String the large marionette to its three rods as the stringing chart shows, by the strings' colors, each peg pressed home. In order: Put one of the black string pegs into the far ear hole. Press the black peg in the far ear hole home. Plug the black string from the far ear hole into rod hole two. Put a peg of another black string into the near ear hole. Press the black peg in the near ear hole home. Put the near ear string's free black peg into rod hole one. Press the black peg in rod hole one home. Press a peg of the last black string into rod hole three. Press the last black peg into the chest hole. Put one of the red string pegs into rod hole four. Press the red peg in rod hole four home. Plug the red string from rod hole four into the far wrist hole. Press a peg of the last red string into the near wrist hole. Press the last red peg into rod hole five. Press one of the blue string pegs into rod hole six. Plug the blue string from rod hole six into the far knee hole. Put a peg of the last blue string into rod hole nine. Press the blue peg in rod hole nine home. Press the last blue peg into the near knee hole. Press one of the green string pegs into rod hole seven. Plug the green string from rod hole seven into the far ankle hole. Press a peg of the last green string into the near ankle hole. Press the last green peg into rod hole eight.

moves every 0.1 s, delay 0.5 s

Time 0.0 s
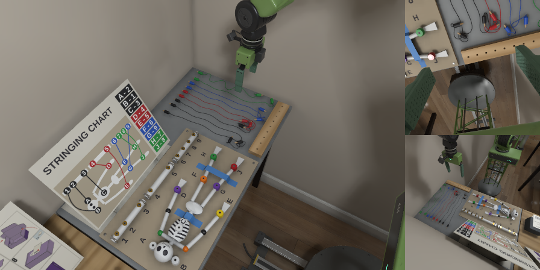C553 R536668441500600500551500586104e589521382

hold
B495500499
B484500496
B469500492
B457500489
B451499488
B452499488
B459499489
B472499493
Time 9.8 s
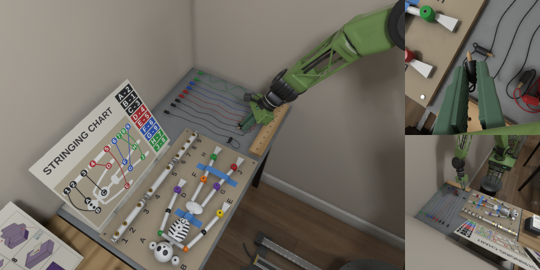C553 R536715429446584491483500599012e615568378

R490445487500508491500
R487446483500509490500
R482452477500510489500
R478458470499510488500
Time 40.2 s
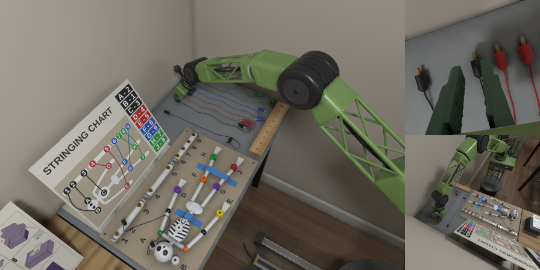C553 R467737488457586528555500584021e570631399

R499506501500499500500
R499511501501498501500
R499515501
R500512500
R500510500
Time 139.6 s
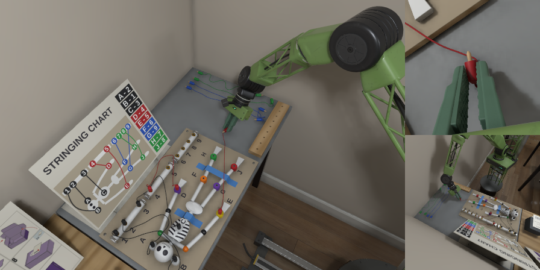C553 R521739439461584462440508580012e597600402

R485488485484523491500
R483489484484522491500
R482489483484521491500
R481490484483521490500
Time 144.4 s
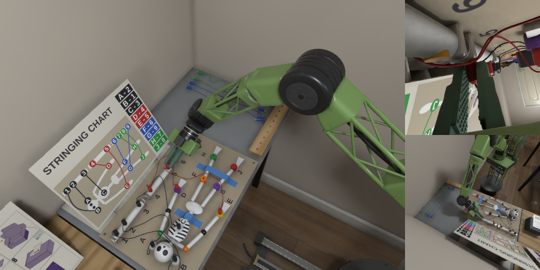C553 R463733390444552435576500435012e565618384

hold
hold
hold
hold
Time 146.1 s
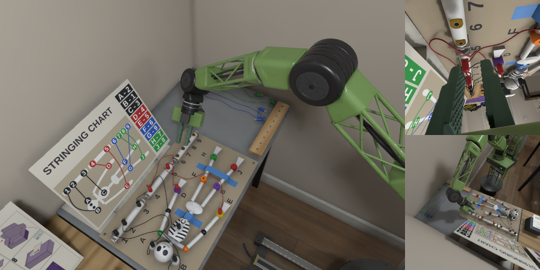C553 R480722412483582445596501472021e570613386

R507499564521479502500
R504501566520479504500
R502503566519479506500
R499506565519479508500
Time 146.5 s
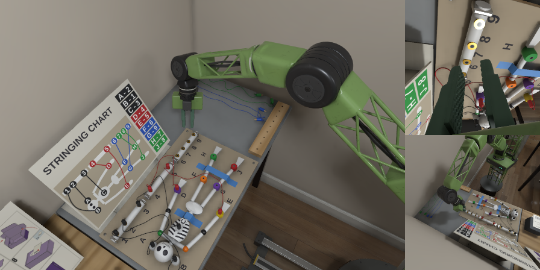C553 R485720434501595470600501505021e569617388

R497508563519479509500
R494512561518479510500
R492515559518479512500
R491518555516479513500
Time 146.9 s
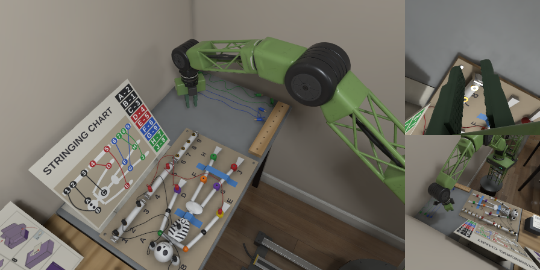C553 R487720463500600499593501536021e571620393

R490519549515480514500
R489522540512482513500
R490522531509485512500
R493519520507489509500
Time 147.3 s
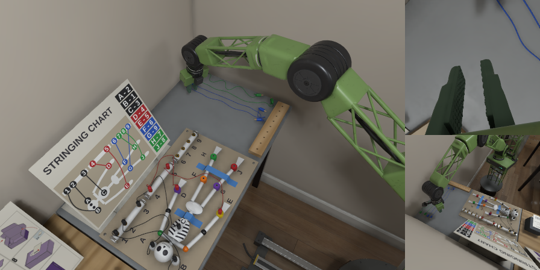C553 R485725489482596522578500563021e575624401

R496516511505494506500
R498508504502497504500
hold
hold
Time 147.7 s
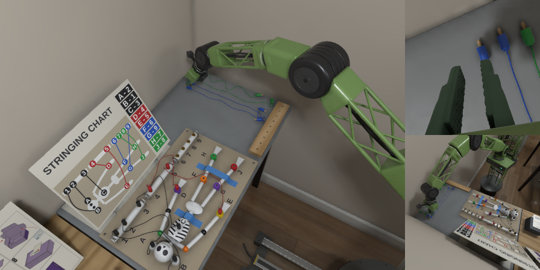C553 R480733507458586529558500582021e580632411

hold
hold
R499506500501499501500
R499512501
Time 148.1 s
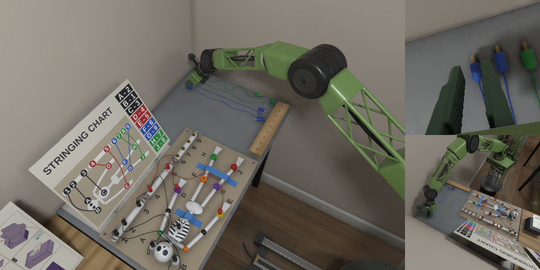C553 R480737510451582530553500585021e581636414

R499515501501499501500
R499513500
R500509500
R500506500
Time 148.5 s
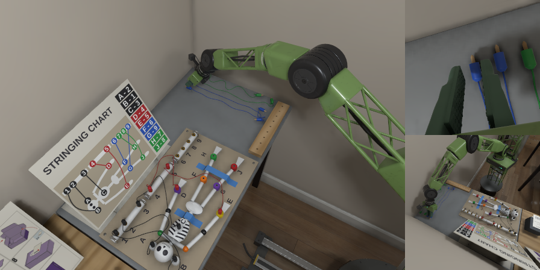C553 R479738510450581530552500585021e581636414

hold
R500501500
hold
hold
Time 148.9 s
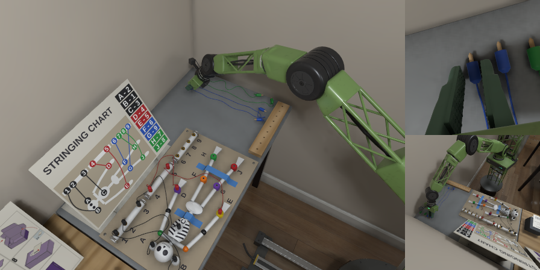C553 R479744510449581531551500586021e580639415

R500500500500500500479
hold
hold
hold
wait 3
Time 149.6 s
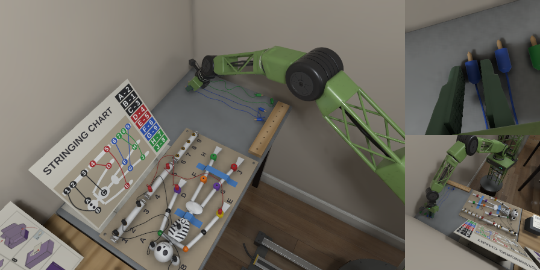C553 R479744510449581531552500586017e580639415

hold
hold
hold
hold
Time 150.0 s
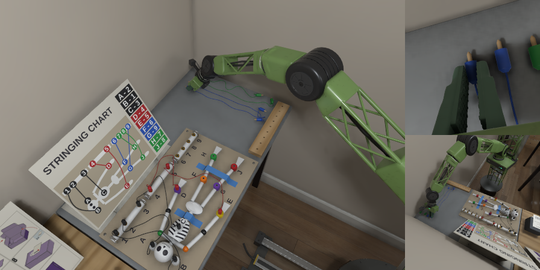C553 R479744510449581531552500586012e580639415

hold
hold
hold
hold
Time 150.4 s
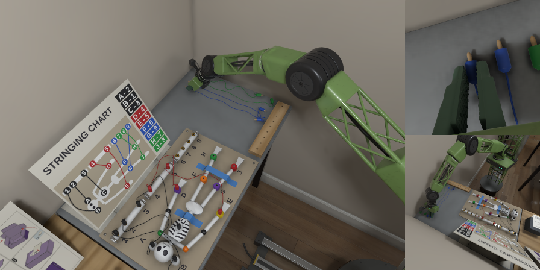C553 R479744510449581531552500586012e580639415

hold
hold
hold
hold
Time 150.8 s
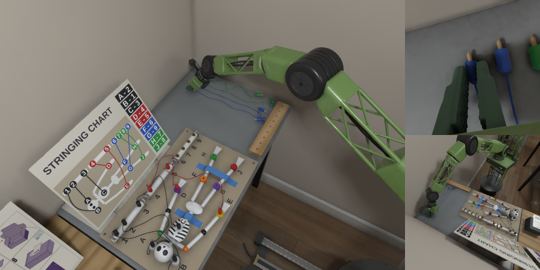C553 R479744510449581531552500586012e580639415

hold
hold
hold
hold
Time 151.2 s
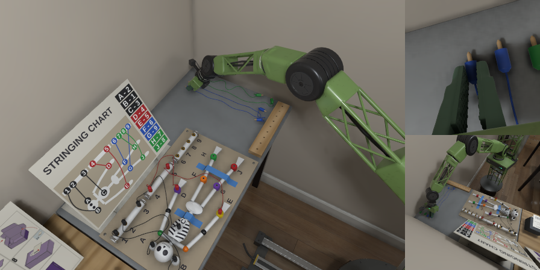C553 R479744510449581531552500586012e580639415

hold
hold
hold
hold
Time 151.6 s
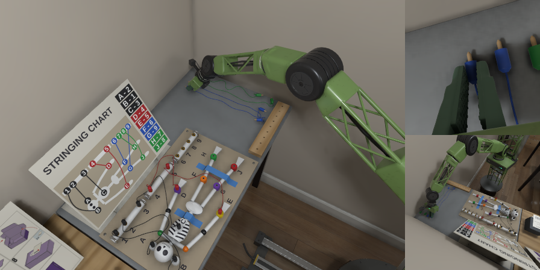C553 R479744510449581531552500586012e580639415

hold
hold
hold
hold
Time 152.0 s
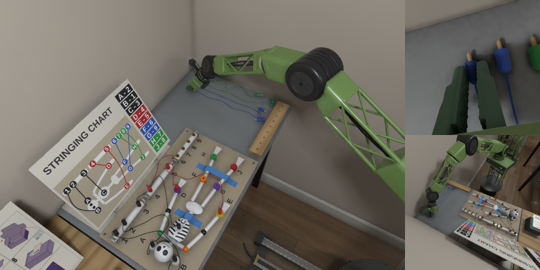C553 R479744510449581531552500586012e580639415

hold
hold
hold
hold
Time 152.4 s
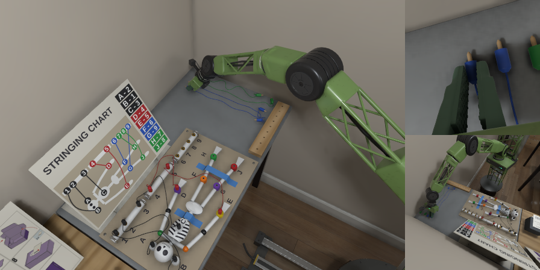C553 R479744510449581531552500586012e580639415

hold
hold
hold
hold
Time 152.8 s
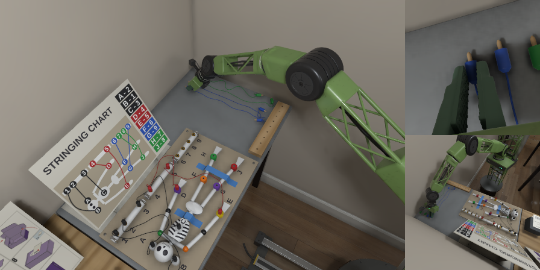C553 R479744510449581531552500586012e580639415

hold
hold
hold
hold
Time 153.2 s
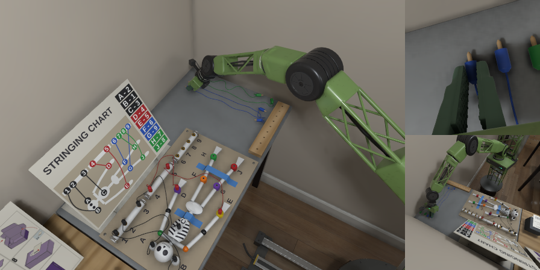C553 R479744510449581531552500586012e580639415

hold
hold
hold
hold
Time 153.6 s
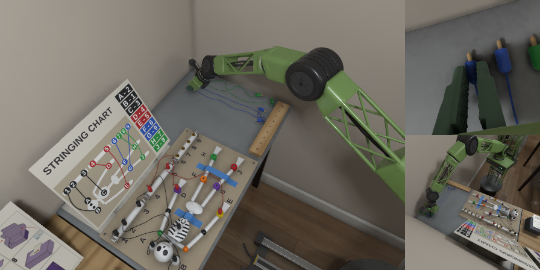C553 R479744510449581531552500586012e580639415

hold
hold
hold
hold
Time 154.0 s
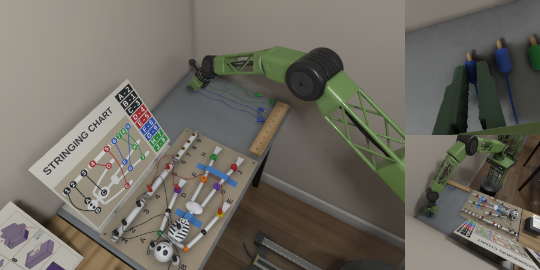C553 R479744510449581531552500586012e580639415

R500492498498501501500
R499484494496503502500
R499475484490508504500
R497473472483512505500
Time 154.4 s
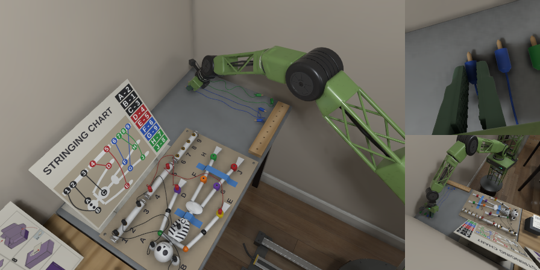C553 R479744510449581531552500586012e580639415

R496473462478514505500
R494477455476515505500
R492479451475516504500
R491479448474516503500
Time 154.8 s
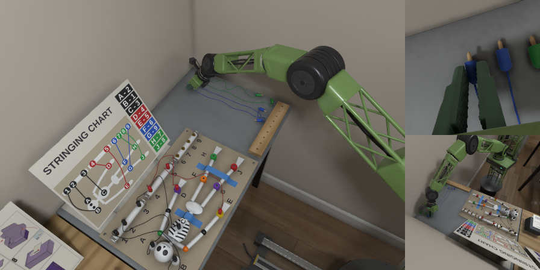C553 R479740508449581529555505584012e581634413

R489479446474515503500
R488479444475514502500
R488479442475513501500
R487479442474513500500
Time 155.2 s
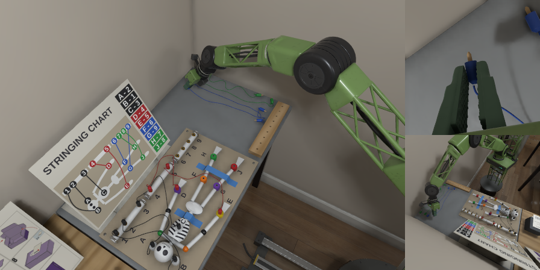C553 R477729491447584514570534563012e582623406

R487480442474513499500
R488483441474513498500
R490485441473512497500
R492489442473512496500
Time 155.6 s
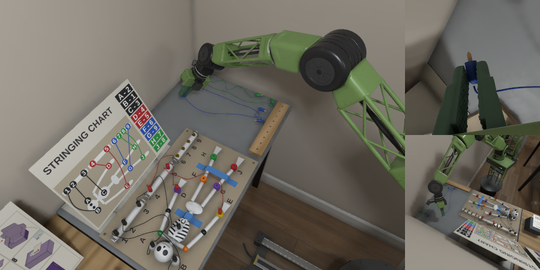C553 R472719467445583495579554528012e581613398

R495498446473512494500
R499504448473511492500
R504514454473511491500
R507521459473511490500
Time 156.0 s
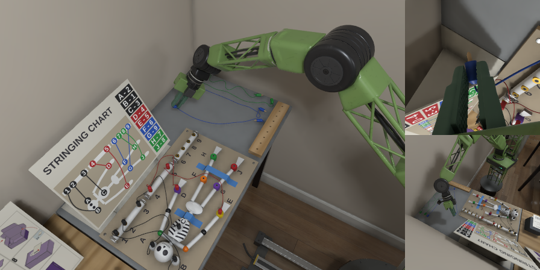C553 R467711441443578475582557490012e579606390

R509529467475510489500
R510533475479508489500
R507529485485506492500
R504520493491503495500
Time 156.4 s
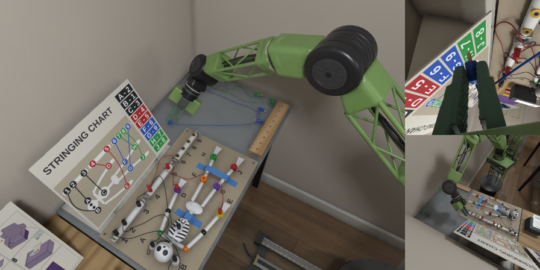C553 R465710418444570455582537456012e576605385

R502510498496501498500
R500504500
hold
R500500500
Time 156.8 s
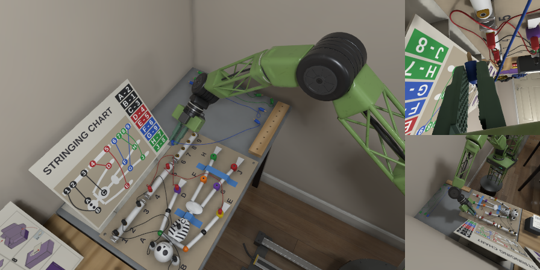C553 R469723405447560441577506437012e572612387

hold
hold
hold
hold
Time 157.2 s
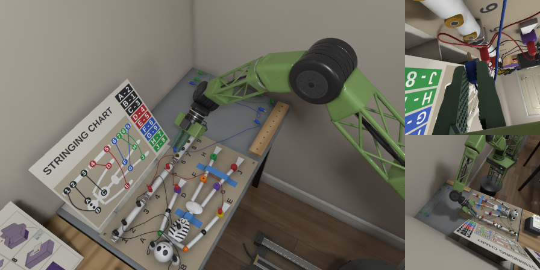C553 R470727404447558438576500435012e572614389

R503504499
R505508498500500499500
R504510499
R502509500
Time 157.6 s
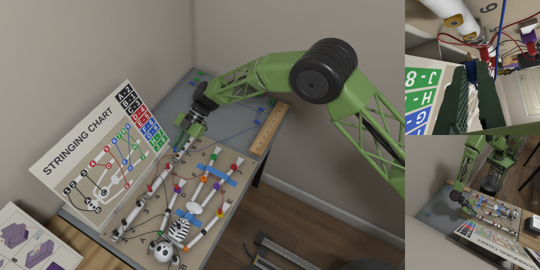C553 R470727404447559439576500435012e572614389

R501509500
R500509499
R500509499
R500510499
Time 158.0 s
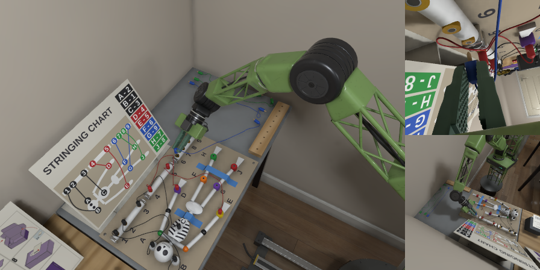C553 R471729404448559439576500435012e571615389

R499511499
R499511499
hold
hold
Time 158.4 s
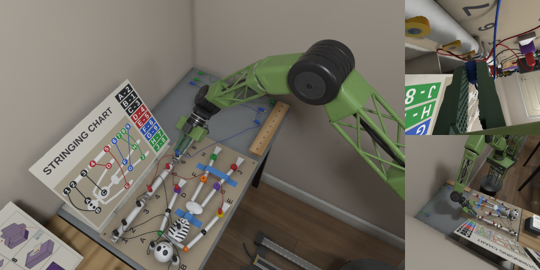C553 R472732404447559439576500435012e571616390

R500504499
R500502499
R500501499
hold
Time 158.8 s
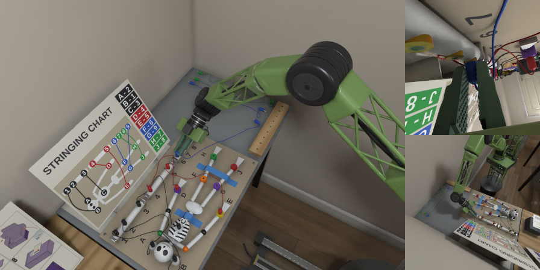C553 R472733404447558438576500435012e570618390

hold
R500501500500500500510
R500501500500500500509
hold
hold
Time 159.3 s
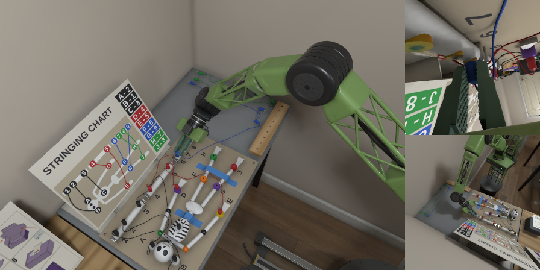C553 R472733404447559439576500435012e570617390

hold
hold
R504495505500501500503
R510489511501503500500
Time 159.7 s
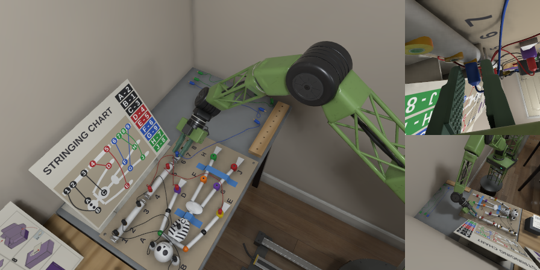C553 R472734404447559438576500435021e570617390

R519482522501507500500
R527479531500513499500
R534479537500519499500
R536483538501523499500
R537488538501525498500
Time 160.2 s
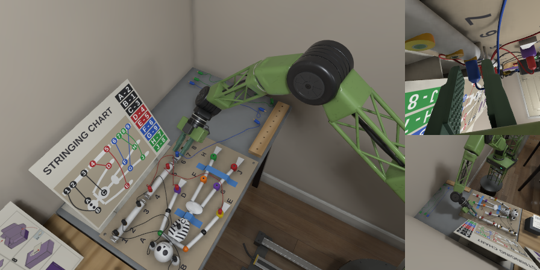C553 R474731406446559440575500433024e573615391

R538491537501526498500
R541493535501527498500
R544495535501527498500
R548498533500526498500
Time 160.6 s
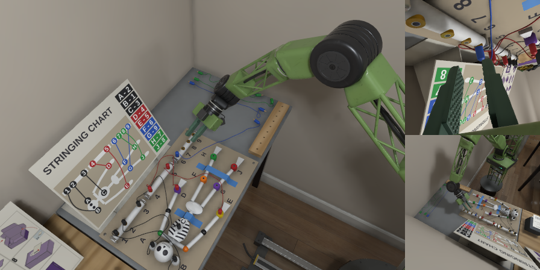C553 R487723421433560456554500416024e587601393

R551501530500525498500
R554505527501525498500
R556510523500524498500
R555515520500523499500
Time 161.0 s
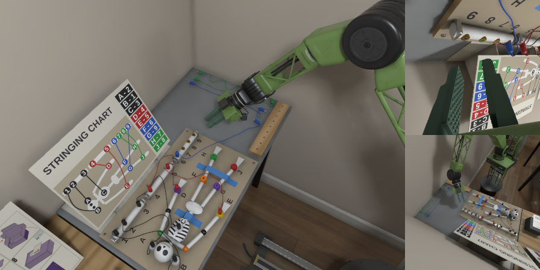C553 R505720437423562487517500401024e601589393

R552518517500522499500
R548522515500521498500
R544525514500520498500
R531524510500516499500
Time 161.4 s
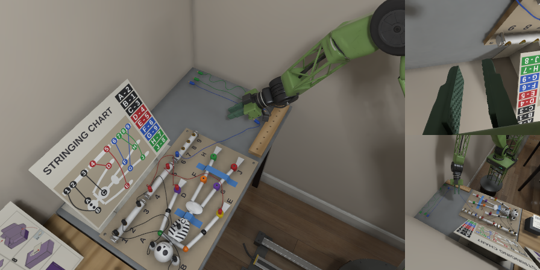C553 R529722449424564515480499402024e612581394

R516520505500510499500
R505512502
hold
hold
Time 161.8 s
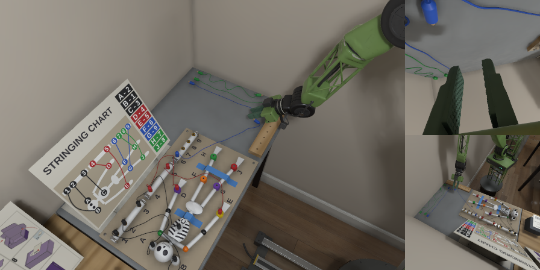C553 R551731456434565538450500414024e616582398

hold
hold
hold
R500506501
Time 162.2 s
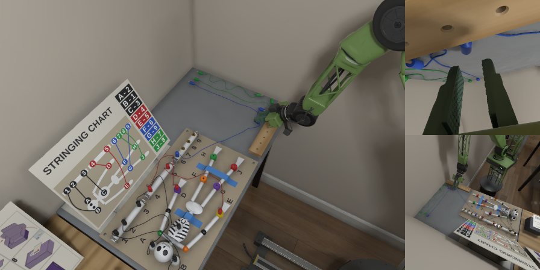C553 R555736457438566544442500418024e615585400

R500512501501499501500
R500515501
R500513500500499501500
R500509500
R500507500
hold
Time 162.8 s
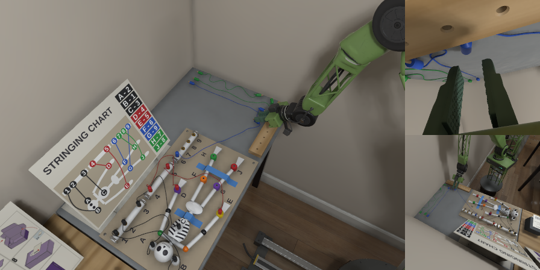C553 R555738457438565544443500418024e614587402

hold
R500500500
hold
R500500500500500500476
